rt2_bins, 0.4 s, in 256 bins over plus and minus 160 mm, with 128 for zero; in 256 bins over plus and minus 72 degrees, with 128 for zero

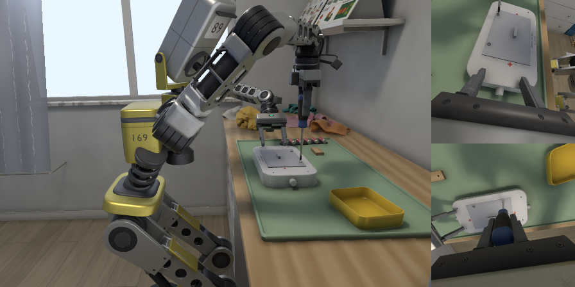R 413 -59 214, 0 0 -100, 4 -100 0, 29. L 368 142 63, 0 -75 -66, -100 0 0, 70. Base. Camera 136 -999 383, 1 96 -27, 100 -2 -2

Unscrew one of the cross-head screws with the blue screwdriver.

0 128 127 128 128 128 39 254 128 128 128 128 128 128 93 128 128 128
